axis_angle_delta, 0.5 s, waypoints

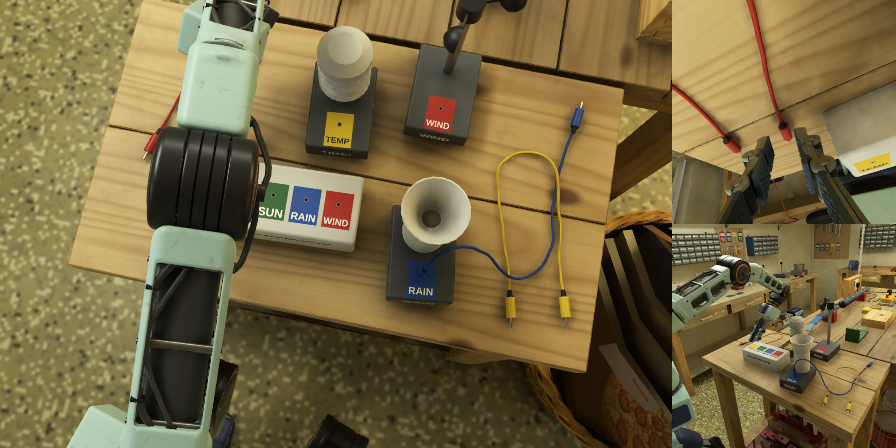R 469 236 47, -64 0 -77, 2 -100 -2, 27. Base. Camera 255 -83 1025, 19 10 -98, 46 -89 0

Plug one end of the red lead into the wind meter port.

position: -1.9 -0.1 -2.1; rotation: -0.60 -0.40 0.70 0.7
